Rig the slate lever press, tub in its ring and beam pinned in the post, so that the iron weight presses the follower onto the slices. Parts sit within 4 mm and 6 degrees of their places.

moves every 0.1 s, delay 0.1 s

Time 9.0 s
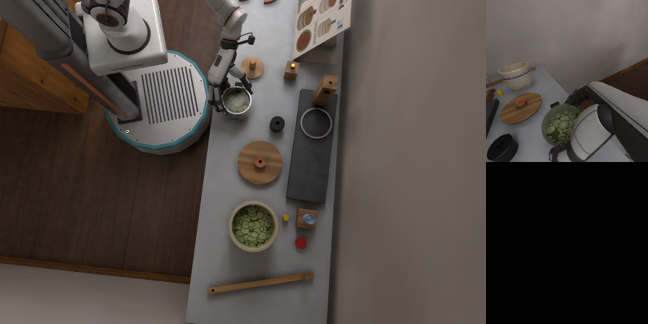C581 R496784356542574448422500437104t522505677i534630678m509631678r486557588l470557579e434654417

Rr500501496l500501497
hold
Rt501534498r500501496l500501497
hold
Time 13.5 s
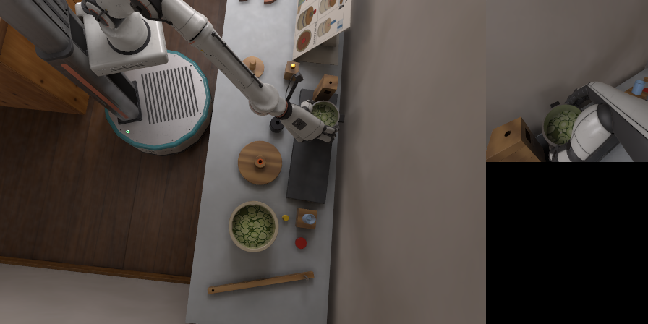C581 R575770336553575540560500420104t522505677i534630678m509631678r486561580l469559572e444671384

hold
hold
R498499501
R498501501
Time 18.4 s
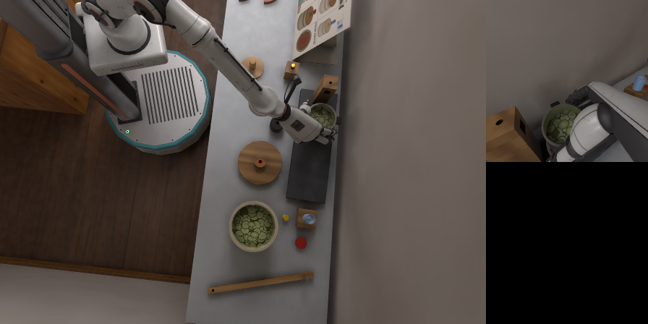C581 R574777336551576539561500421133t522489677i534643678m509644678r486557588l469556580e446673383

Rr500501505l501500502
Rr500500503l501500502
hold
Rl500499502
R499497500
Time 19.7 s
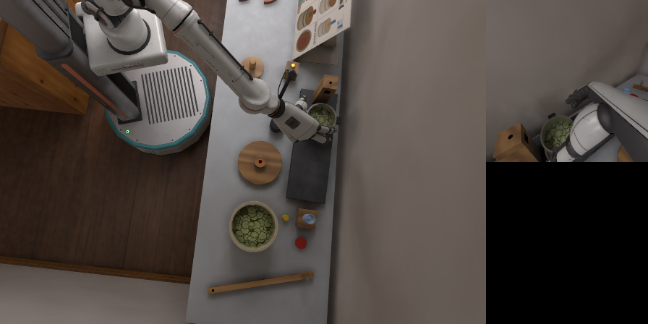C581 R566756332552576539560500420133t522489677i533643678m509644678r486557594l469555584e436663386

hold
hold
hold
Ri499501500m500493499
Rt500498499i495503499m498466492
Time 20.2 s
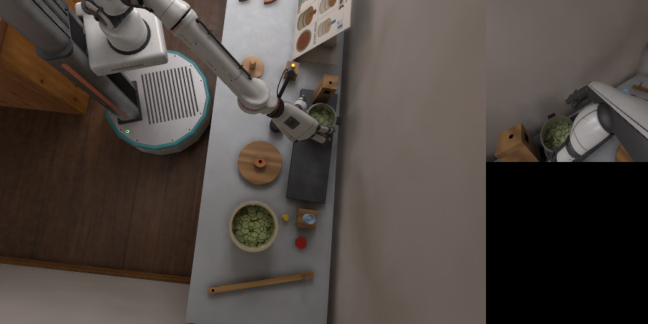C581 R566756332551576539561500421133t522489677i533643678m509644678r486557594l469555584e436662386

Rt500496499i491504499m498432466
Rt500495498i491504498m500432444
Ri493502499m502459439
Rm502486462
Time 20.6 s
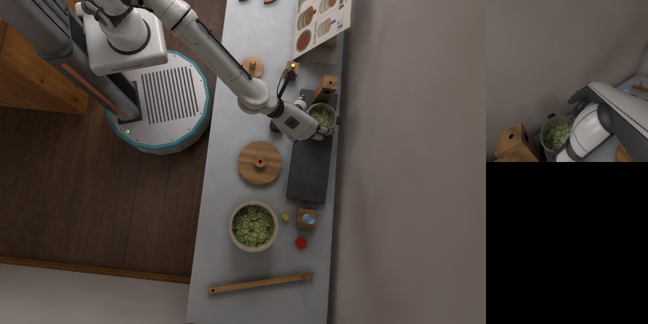C581 R566756332551576539561500421101t522486675i524648677m507568632r486557594l469555584e436663386

Rm501499486
Rm500499496
hold
Rm500499499
hold
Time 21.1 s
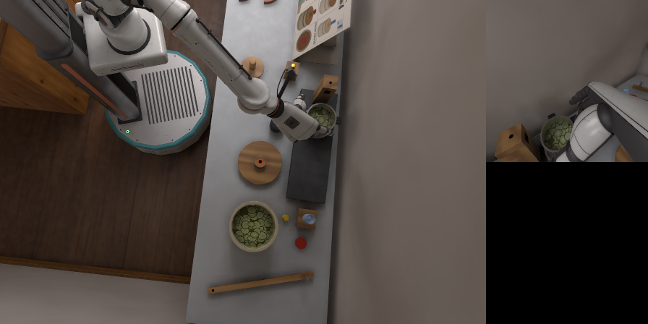C581 R566756332551576539561500421099t522484675i521648676m509562606r486557594l469555584e436663386

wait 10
R495496503501495499500t499511502i500496501
R490494507501489499500t499517502i500491502
R478495513502486498500t500517501i500490501
R468498519502485498500t500513500i500488500
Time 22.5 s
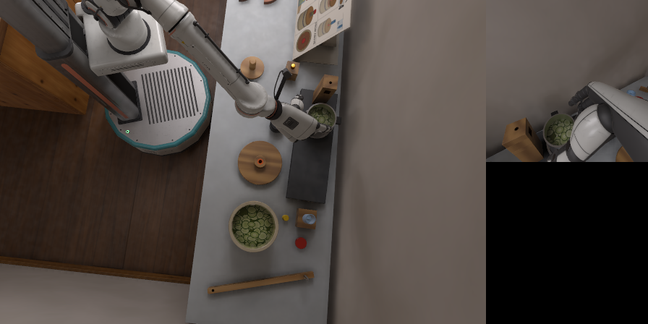C581 R561755336547575547571500429079t521500677i521639678m509562606r486557594l469555584e434662385

R461501524502485498500t500512500i500489500
R459504526502487498500t500514500i500488500
R457506527502492499500t500514500i500487500
R457508528502495500500t500511500i500488500
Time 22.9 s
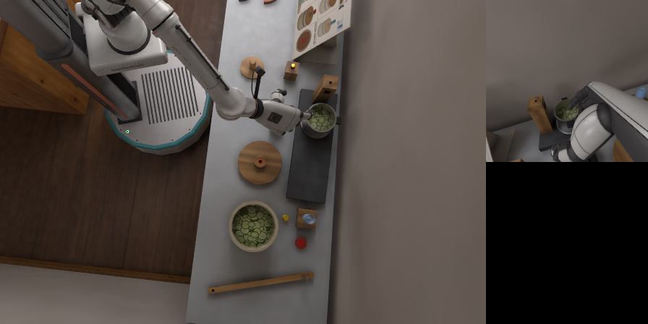C581 R544757347540573555581499442055t521516677i521623678m509562606r486557594l469555584e425656387

R460509529t500509500i500488500
R460511530t500508500i500488500
R461513532501498500500t500507500i500488500
R462514532i500493499m500500499r500500499l501500499
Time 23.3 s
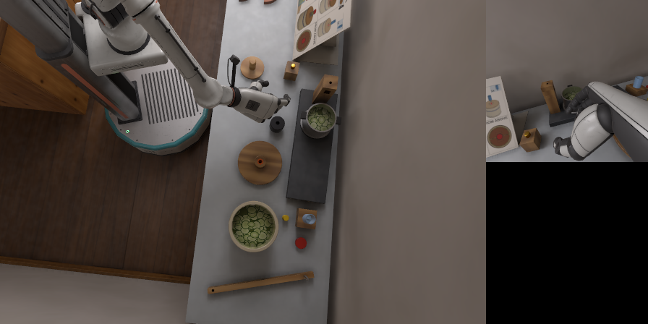C581 R527761360540572557583499444036t521527677i521608678m509562606r486557594l469555584e417650394

R463515532501497501500t500498500i500499500m500501500r499500500l501500500
R464516532501496501500t500500499i500498500m500501500
R466519534502495500500t501511498i501488498m500500497r500500498l500500499
R470521535502494500500t500502500i500499500m500499500r501500500l500500501
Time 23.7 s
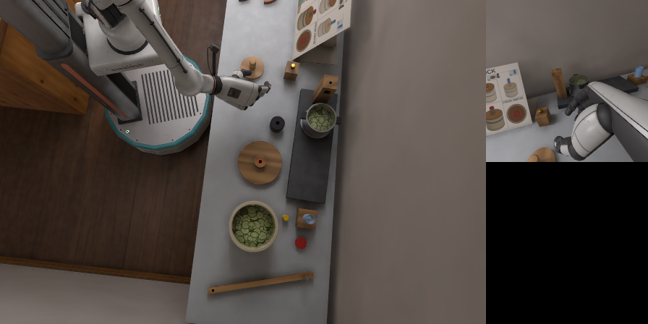C581 R511769374537571559585500447031t521530676i522602677m509562605r485557593l470555584e411647398

R481523533502492500500t500505500i500495500m500499500r500500499l501500500
R492524530502491500500t499495501i499505501m500500502r500500501l501500501
R501523524502494500500
R505518518
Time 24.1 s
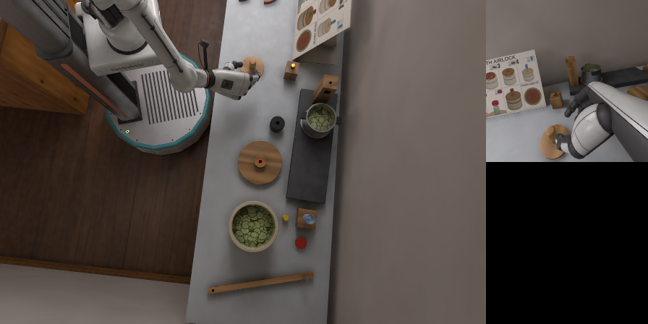C581 R507779387531570564590500456030t521531676i522602678m509562605r486557593l470555584e416650395

R503510511500499500500
hold
hold
hold
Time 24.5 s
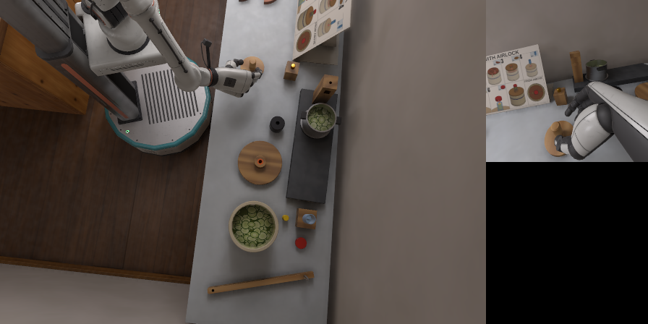C581 R508781390531570565590500457032t521529676i522603678m509562605r486557593l470555585e418651394

R503506507
R507513513t501504500i500498500
R507514513t501506500i500496500
R504510509t500505500
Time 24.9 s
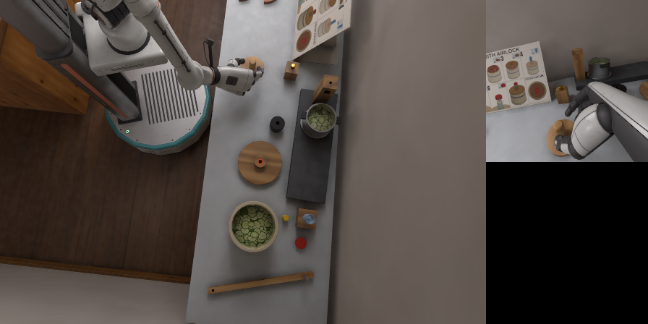C581 R510785394530570565590501457029t521531676i522602678m509562605r486557593l470555585e421652394

R503508508t500504500i500496500
R502506507i500496500
R501504504t500499500i499500500
R500500501t500504499i500496499m500500499r500500499l500500499
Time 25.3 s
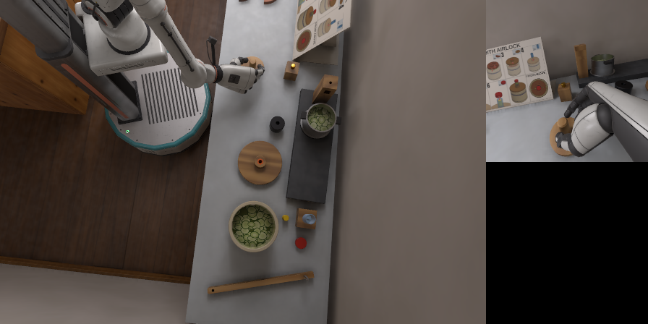C581 R511789397531570565590501457023t522536676i522598678m509562605r486557593l470555585e425654393

Rt500501500i500499500m500500501r500500501l500500501
Rt500503500i500497500m500500499r500500499l500500499
Rt500507499i500492499m500500496r500501497l500501497
Rt499503500i499497500m500501500r500500501l501500500
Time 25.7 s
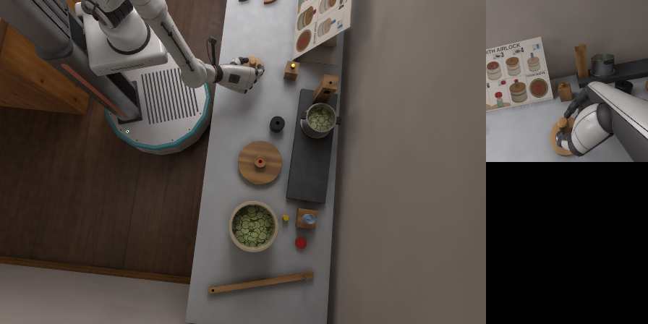C581 R511789397531570565590500457017t522540676i522595678m509561603r486557592l470556583e425654393

Rt500506501i500494501m500500502r500500502l500500501
Rt500508501i501491501
Rt500501500i500497500
Rt501507497i501492497m500500497r500500497l501500498
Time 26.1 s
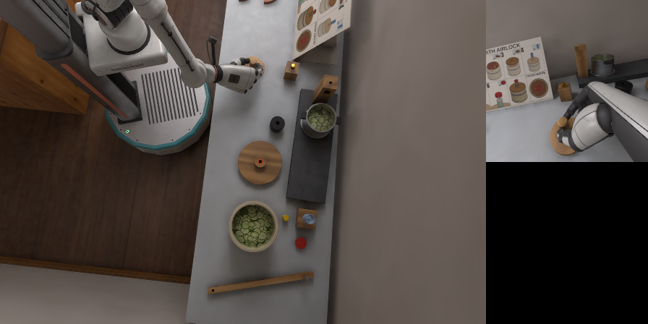C581 R511789397531570565590500457010t522544677i522589679m509561605r486557594l469556584e425654393

Rt501514494i502486494m500499495r500500496l501501496
Rt501517495i502485495m500500495r500500496
Rt501518495i502484495m500500495r500500496l501501496
Rm500500495r500500496l501501497
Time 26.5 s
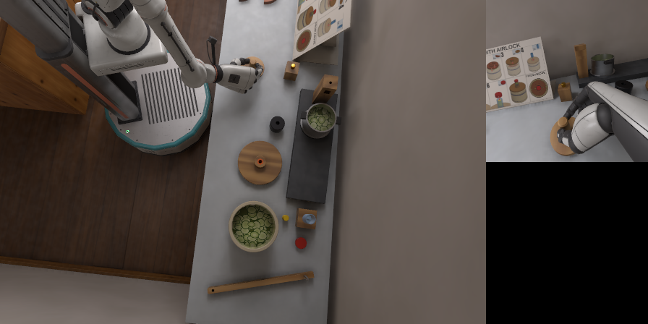C581 R511789397531570565590500457009t521545676i522588677m509562600r486557589l470557580e425654393

Rm500500496r500500496l501501497
Rm500500496r500501496l500501497
R500497500m500500496r499501496l500501497
R499487500500501500500
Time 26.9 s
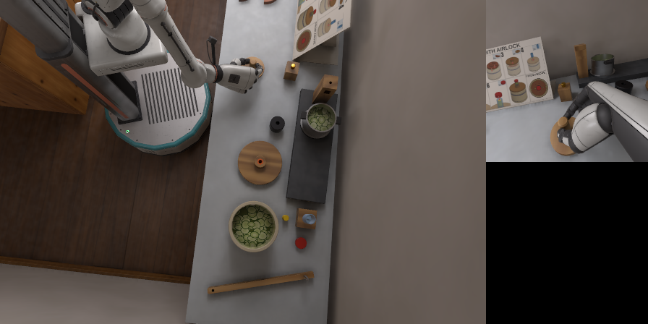C581 R511789397531570565590500457009t521545676i522588677m510562595r486558585l470558576e425654393

R499476498500502500500m500501496r499501496l500501497
R501466490500505500500
R505460480500508500500
R509461471500508500500m500501498r500502499l500500499
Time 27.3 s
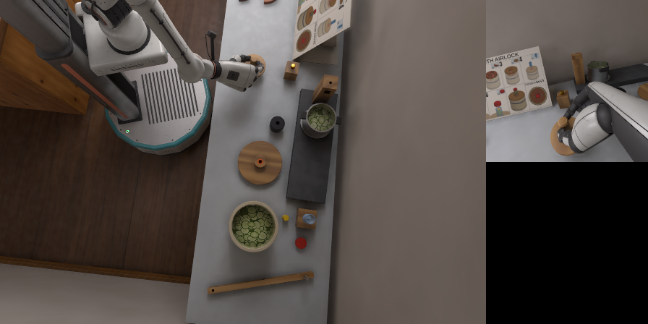C581 R512775392536570562586501449009t521545676i522588677m510563590r486558581l469559573e414648401

R513465466499506500500
R518469464499505500500
R522471462499504500500r500502499
R526475462499503500500
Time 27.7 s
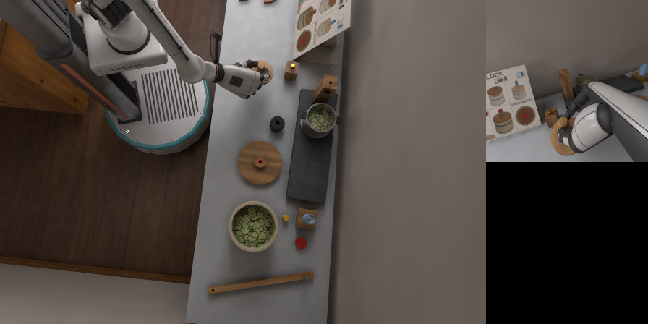C581 R519762378540570559582500443009t521545676i522588677m510564589r486560580l469559572e409646403

R529479462499503501500
R531482463499504501500
R534483463499504500500
R536486465499503500500
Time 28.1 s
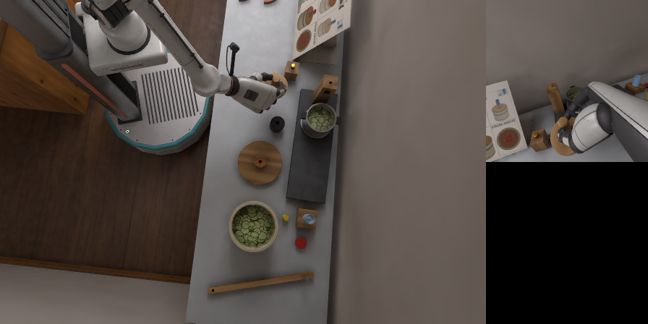C581 R532754361541571556580501440009t521545676i522588677m510564589r486561579l469559572e414648398

R537488467498503500500
R538490469498505499500
R540492470499506499500
R542497473500508499500
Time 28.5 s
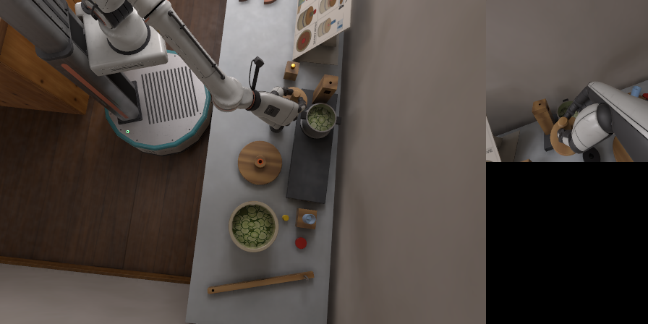C581 R549750346544572553577501436009t521545676i522588677m510564589r486561579l469559572e424654390

R544502477500511499500
R542509486500515498500
R537513494500517497500
R526515500500516497500
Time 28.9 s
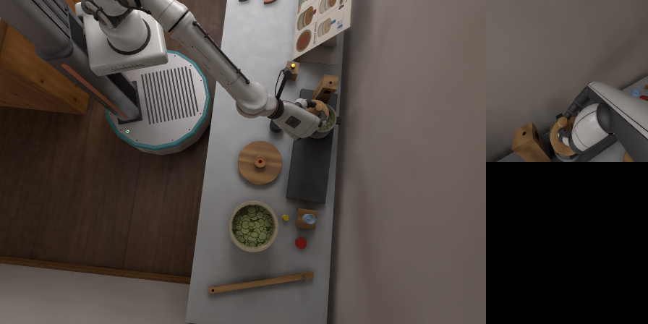C581 R568752336553571546565502424009t521545676i522588677m510564589r486561579l469559572e435662385

R513515503500512498500
R504509504500507499500
R500503503
hold
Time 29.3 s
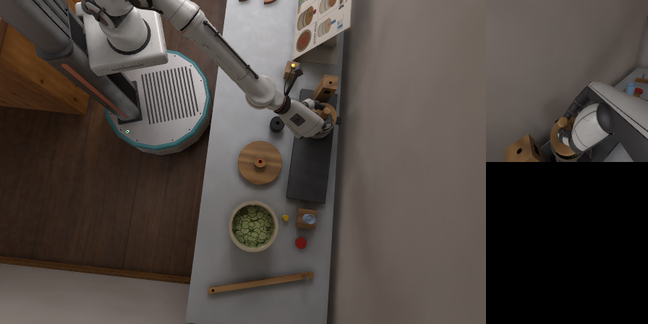C581 R574757336560570539554501416009t521545676i522588677m510564589r486561579l469559572e440665387

R498499501499501500500
hold
hold
hold
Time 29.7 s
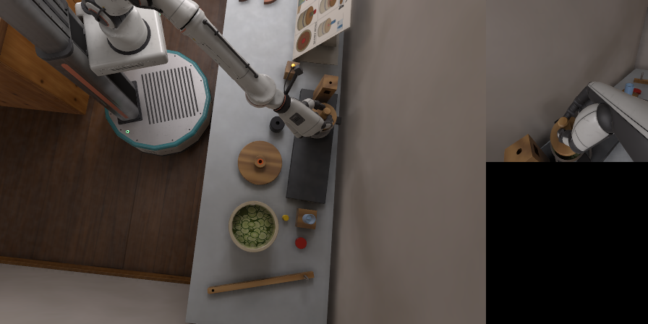C581 R574758336560570538553500415009t521545676i522588677m510564589r486561579l469559572e440665387

hold
Rt503517495
R499498502
hold
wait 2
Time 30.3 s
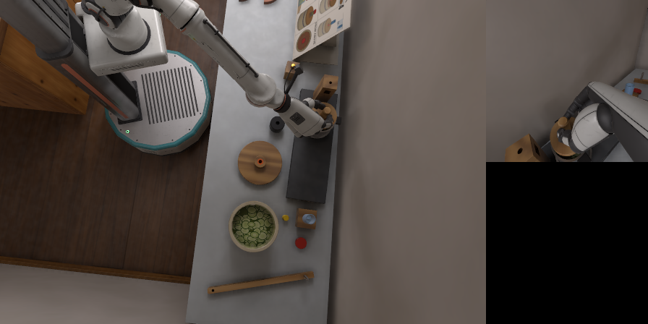C581 R574757336560570538553500415009t522545676i522588677m510564589r486561579l469559572e440665387

R498499501
R498501501
R498502501
R498502501
R498502501
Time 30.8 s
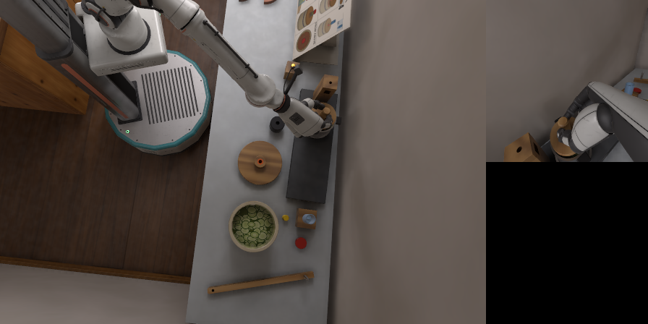C581 R574759336560570538553500415009t522545676i522588677m510564589r486561579l469559572e440665387

R499503501
R499504501
R499503501
R499503501
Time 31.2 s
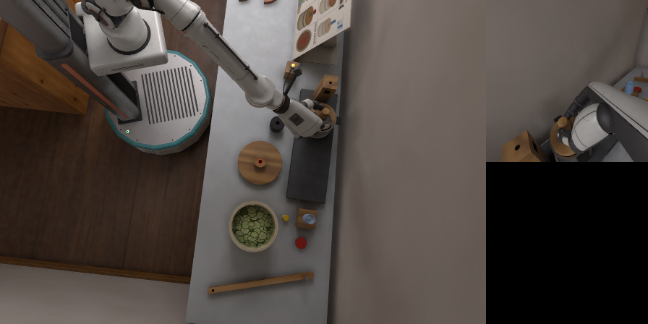C581 R574761336560570538553500415009t522545676i522588677m510564589r486561579l469559572e440666387

R499503500
R499504500
R498503501
R498503501
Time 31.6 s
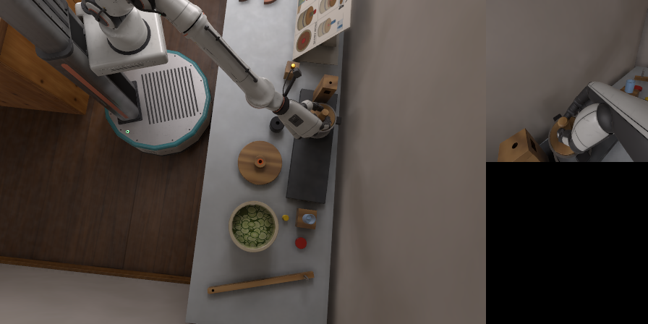C581 R574763336560570538553500415009t522545676i522588677m510564589r486561579l469559572e441666386

R499504501
R499504501
R499503501
R499503500
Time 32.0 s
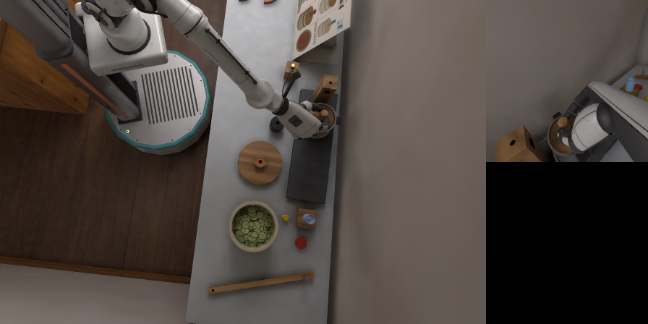C581 R574765336560570538553500415009t522545676i522588677m510564589r486561579l469559572e442667386

R499504500
R499503501
R499503501t501517495
R499502501
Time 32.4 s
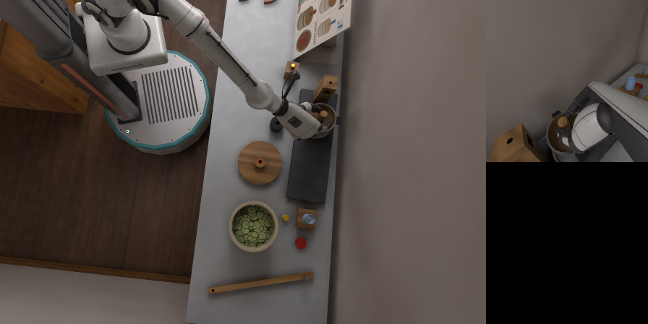C581 R574768336560570538553500415009t522545676i522588677m510564589r486561579l469559572e443668385

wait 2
Rt500508498i501492498
Rt499500500i500499500
Rt500499500i500501500
Rt500499500i500502500
Rt500498500i500502500
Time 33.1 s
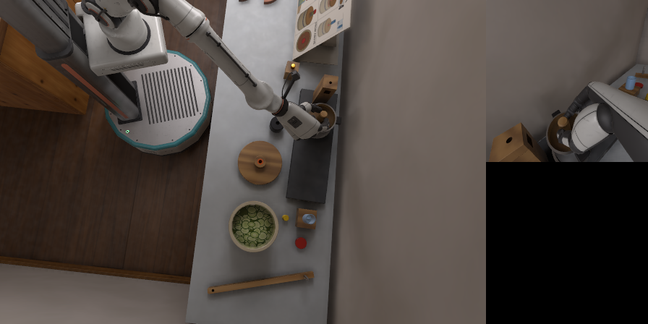C581 R574768336560570538553500415012t522543676i522590678m510564589r486561579l469559572e443668385

R499499501t500497500i500502500
Rt500492500i500507500m500499506r500497504l501498504
Rr500496505
Rm499499508r500497510l501498508
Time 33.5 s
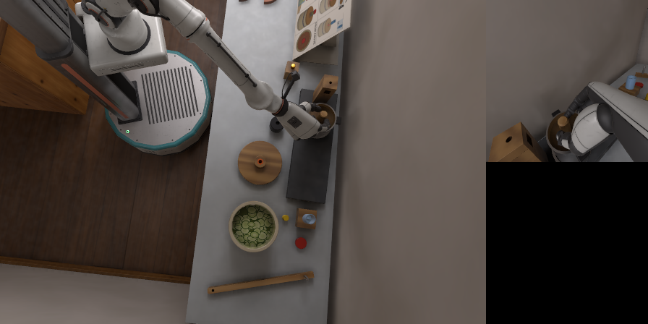C581 R574768336560570538553500415020t521538676i522595678m510563592r486559582l469558574e443668385

Rm499500509l501499506
Rm499500509r500499505
Rm500500507r500500503l500500502
Rm500500503r500500503l500500503
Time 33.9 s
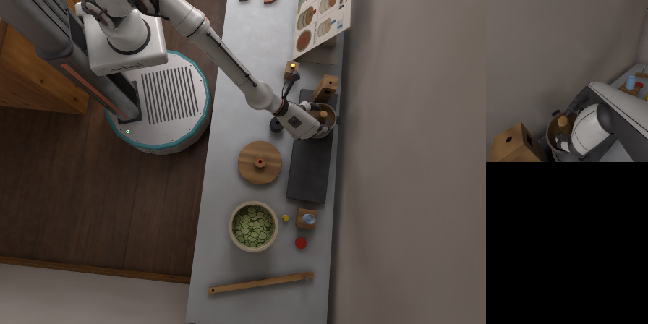C581 R574768336560570538553500415024t521535676i522599678m509562604r486557591l470556581e443668385

Rm500500502r500500503
hold
R497494499l501499501
R493485497
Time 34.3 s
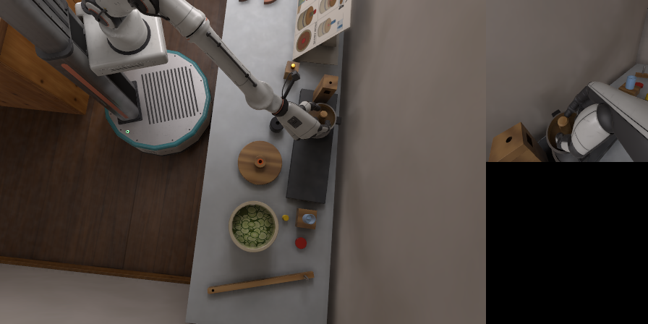C581 R574768336560570538553500415024t521535676i522599678m509562605r486557593l470556584e443668385

R490477496
R488474495499502501500
R482481493499505503500
R475491490499509502500
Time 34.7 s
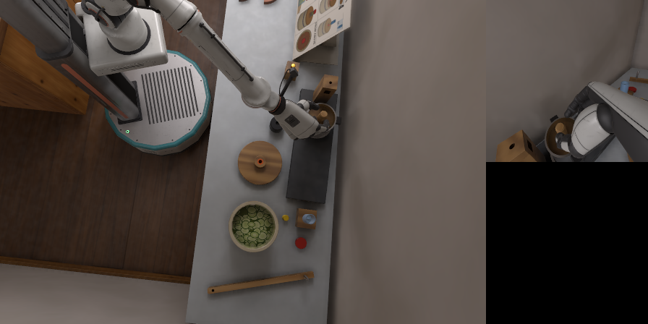C581 R570759334561571536551500414024t521535676i522599678m509562605r486557594l470555585e439664387

R468503487499509502500
R464513486499506503500
R465516486498504503500
R468515487498502503500
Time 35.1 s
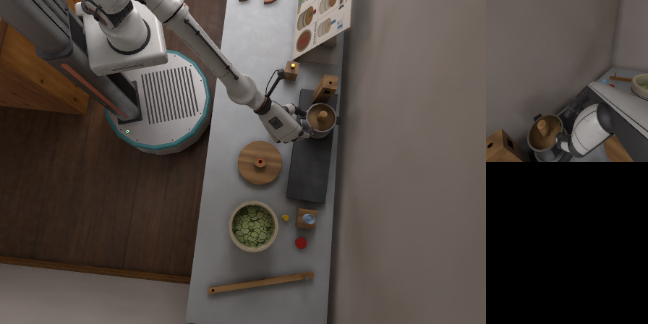C581 R554762326561574527540500408024t521535676i522599678m509562605r486557594l470555585e431658389

R477510491499501502500
R490505497
hold
hold
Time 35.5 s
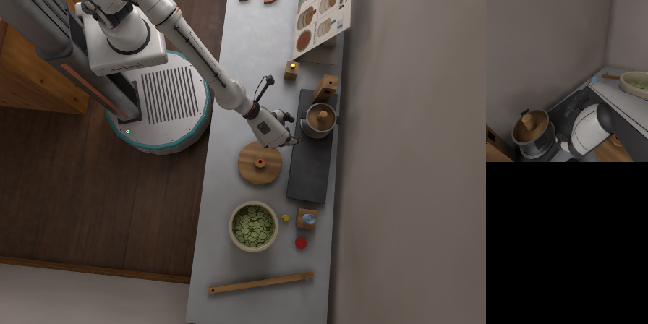C581 R548765324560575525539500408024t521535676i522599678m509562605r486557594l470555585e429657388

hold
hold
hold
R499495501e500496500
R499488501e500489500
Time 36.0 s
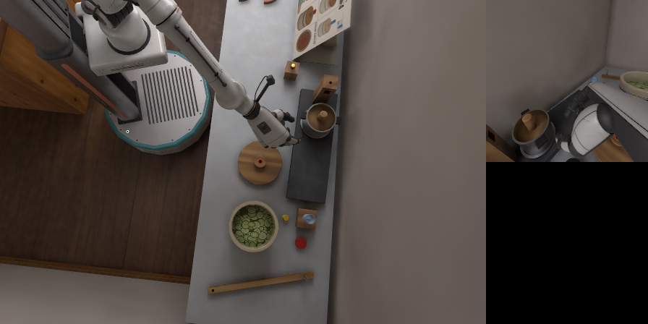C581 R548765324560576526539500408024t521535676i522599678m509562605r486557594l470555585e429657389

R499480500e500482501
R499475500e499478501
R499472501e498477502
R499475501e499478501
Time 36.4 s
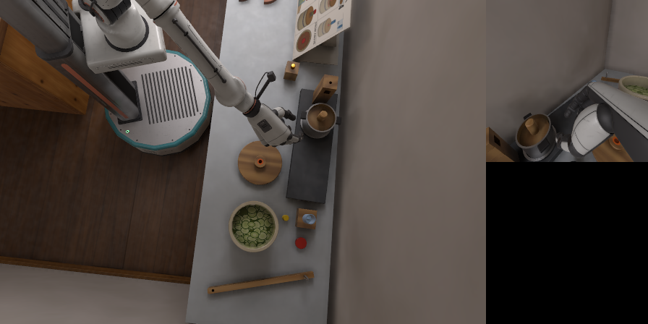C581 R548756324560576525539500408024t521535676i522599678m509562605r486557594l470555585e428648389

R500477501e500479500
R500480501e501480500
R499480501e500480500
R499480501e500480500
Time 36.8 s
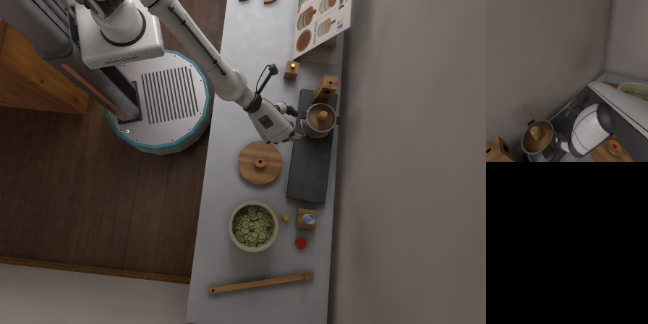C581 R549747324560576525539500408024t521535676i522599678m509562605r486557594l470555585e428639389

R499478500e500479500
R499481501e501480499
R499489501e503485498
hold
